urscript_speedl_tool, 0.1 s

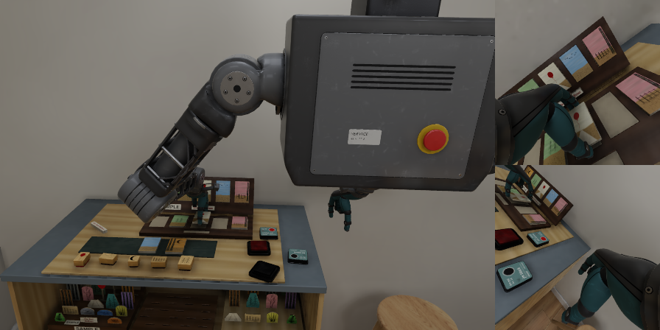R 307 529 1003, 0 100 -1, -30 1 95, 53, tips 15 0 124, 15 93 125, 6 44 74, -10 40 66. L -157 600 1155, -1 100 0, -3 0 -100, 80, tips 15 -1 125, 23 -96 126, 7 -96 126, -10 -42 56. Base. Camera 652, 1 33 95, 100 -2 0

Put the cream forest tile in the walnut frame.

speedl(in_tool([0.000, 0.000, 0.000, 0.00, 0.00, 0.00]), a=5) # right
rq_move(113) # right
set_thumb([0.000, 0.000, 0.000]) # right
set_index([0.000, 0.000, 0.000]) # right
set_middle([0.000, 0.000, 0.000]) # right
set_ring([0.000, 0.000, 0.000]) # right
speedl(in_tool([0.001, 0.000, 0.005, 0.00, 0.00, 0.00]), a=5) # left
rq_move(81) # left
set_thumb([0.000, 0.000, 0.000]) # left
set_index([0.000, 0.000, 0.000]) # left
set_middle([0.000, 0.000, 0.000]) # left
set_ring([0.000, 0.000, 0.000]) # left
set_base([0.000, 0.000, 0.00])
